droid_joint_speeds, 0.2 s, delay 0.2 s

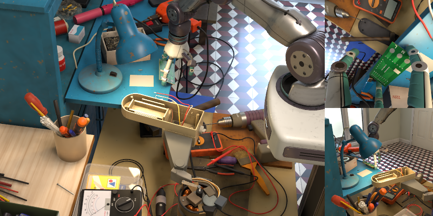R joints 42 74 70 34 -49, 402 -310 16, 3 -3 -100, 99 13 3, 108, tips 0 -52 126, 56 33 124, -56 32 124. Torso joints 686. Camera 310 1024 1103, 7 -73 -68, -99 -13 4

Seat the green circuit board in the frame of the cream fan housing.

[-0.03, -0.37, 0.40, -0.03, 0.03, 0.22, 0.000, 0.000, 0.000, 0.000, 0.000, 0.000, 0.000, 0.000, 0.000, 0.000]
